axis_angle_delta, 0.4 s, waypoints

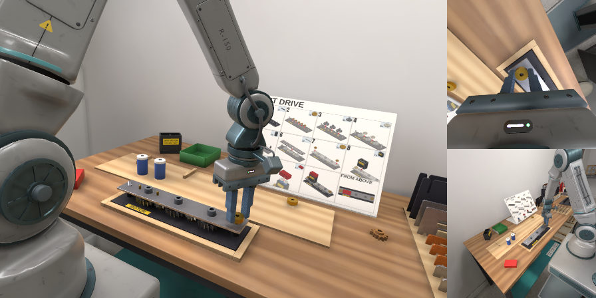R 392 -154 915, 0 -1 -100, -85 53 0, 27. Base. Camera -69 -311 1220, 87 38 -32, 43 -90 9

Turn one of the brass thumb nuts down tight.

position: -0.2 -0.1 0.0; rotation: 0.00 -0.02 -1.00 40.1; gripper: 4.2
base: 0.0 0.0 0.0
